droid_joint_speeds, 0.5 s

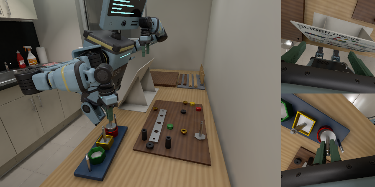R joints 124 110 -95 130 -89 95 -28, 268 -495 112, 0 2 -100, -75 66 1, 11. L joints 134 25 -67 123 123 -105 106, 289 76 312, 0 0 -100, 0 -100 0, 110. Torso joints 433. Base. Camera 583 -1018 478, -28 88 -39, 96 29 -3

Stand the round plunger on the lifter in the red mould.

[-0.04, -0.02, -0.03, -0.02, -0.07, -0.04, -0.01, 0.94, 0.00, 0.00, 0.00, 0.00, 0.00, 0.00, 0.00, 0.00, 0.000, 0.000, 0.000, 0.000]
